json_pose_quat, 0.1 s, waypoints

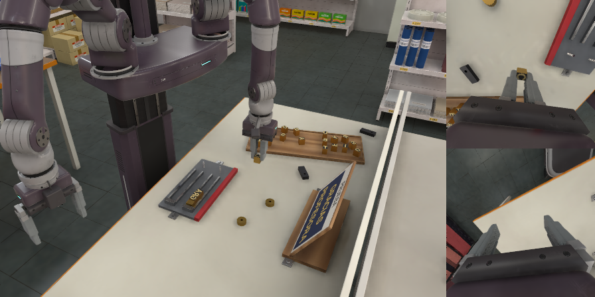R 294 -521 173, -1 1 -100, 0 100 1, 94. L 366 75 73, -1 0 -100, -94 -33 0, 19. Base. Camera 945 -686 751, -57 59 -57, 73 69 -2
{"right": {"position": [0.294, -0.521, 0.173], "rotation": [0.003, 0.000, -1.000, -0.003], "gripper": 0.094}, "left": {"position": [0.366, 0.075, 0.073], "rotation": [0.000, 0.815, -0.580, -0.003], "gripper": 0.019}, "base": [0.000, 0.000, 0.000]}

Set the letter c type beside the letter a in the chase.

{"right": {"rotation": [0.001, 0.000, -1.000, 0.000]}, "left": {"position": [0.346, 0.006, 0.074], "rotation": [0.000, 0.808, -0.589, -0.004], "gripper": 0.000}}
